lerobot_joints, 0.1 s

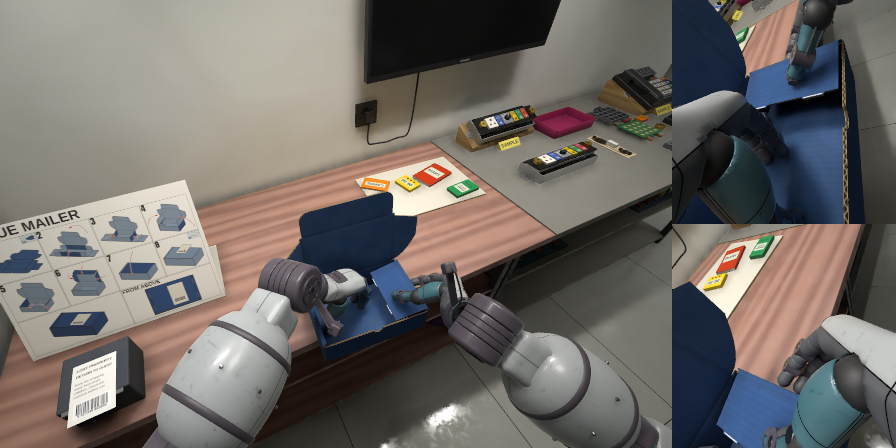R joints 26 12 -33 127 -24 -91 129, 609 -59 67, 68 42 -60, 25 -90 -35, 51, tips 22 24 153, 30 94 154, 6 97 154. L joints 63 44 -55 107 67 -59 -18, 641 83 22, 0 -1 -100, -41 91 -1, 64, tips 21 -19 152, 30 -101 154, 6 -104 154. Torso joints 466. Base. Camera 276 251 697, 67 -28 -69, -42 -91 -4
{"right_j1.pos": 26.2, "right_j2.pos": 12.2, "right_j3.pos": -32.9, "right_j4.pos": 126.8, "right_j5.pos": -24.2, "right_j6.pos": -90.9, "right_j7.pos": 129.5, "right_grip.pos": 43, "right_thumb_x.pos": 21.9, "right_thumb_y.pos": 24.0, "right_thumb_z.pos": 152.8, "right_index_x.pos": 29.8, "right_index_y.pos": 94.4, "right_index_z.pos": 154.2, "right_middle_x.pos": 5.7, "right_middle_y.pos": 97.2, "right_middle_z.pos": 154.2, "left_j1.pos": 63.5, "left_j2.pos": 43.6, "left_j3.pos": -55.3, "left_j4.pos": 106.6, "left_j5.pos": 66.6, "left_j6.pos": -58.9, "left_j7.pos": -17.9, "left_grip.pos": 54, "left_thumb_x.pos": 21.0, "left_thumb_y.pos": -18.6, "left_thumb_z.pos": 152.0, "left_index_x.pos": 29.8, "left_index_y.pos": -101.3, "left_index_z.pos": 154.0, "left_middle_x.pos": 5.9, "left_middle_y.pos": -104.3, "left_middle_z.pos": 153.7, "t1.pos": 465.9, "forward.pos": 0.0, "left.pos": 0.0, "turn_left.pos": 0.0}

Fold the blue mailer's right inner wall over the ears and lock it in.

{"right_j1.pos": 29.2, "right_j2.pos": 11.2, "right_j3.pos": -37.8, "right_j4.pos": 122.5, "right_j5.pos": -32.3, "right_j6.pos": -96.2, "right_j7.pos": 133.8, "right_grip.pos": 12, "right_thumb_x.pos": 23.9, "right_thumb_y.pos": 53.0, "right_thumb_z.pos": 145.8, "right_index_x.pos": 29.8, "right_index_y.pos": 75.4, "right_index_z.pos": 150.2, "right_middle_x.pos": 5.7, "right_middle_y.pos": 85.2, "right_middle_z.pos": 151.2, "left_j1.pos": 62.7, "left_j2.pos": 43.4, "left_j3.pos": -55.8, "left_j4.pos": 105.6, "left_j5.pos": 66.1, "left_j6.pos": -58.1, "left_j7.pos": -18.5, "left_grip.pos": 62, "left_thumb_x.pos": 21.8, "left_thumb_y.pos": -11.8, "left_thumb_z.pos": 153.2, "left_index_x.pos": 29.7, "left_index_y.pos": -104.7, "left_index_z.pos": 154.4, "left_middle_x.pos": 6.0, "left_middle_y.pos": -104.9, "left_middle_z.pos": 154.4, "t1.pos": 465.2, "forward.pos": 0.0, "left.pos": 0.1, "turn_left.pos": 0.0}
